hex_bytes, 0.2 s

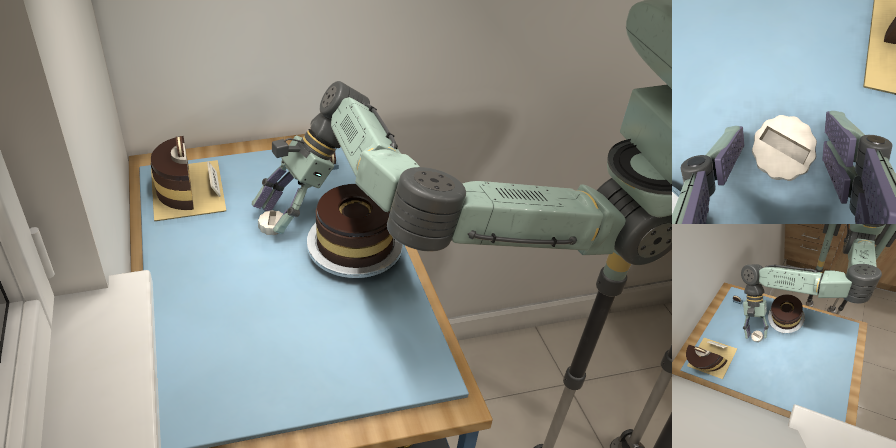R -118 899 1054, -55 79 -29, -46 0 89, 66. Base. Camera 943, 0 66 75, 100 0 0

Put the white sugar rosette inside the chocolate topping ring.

7FB80180580080080094D800800800
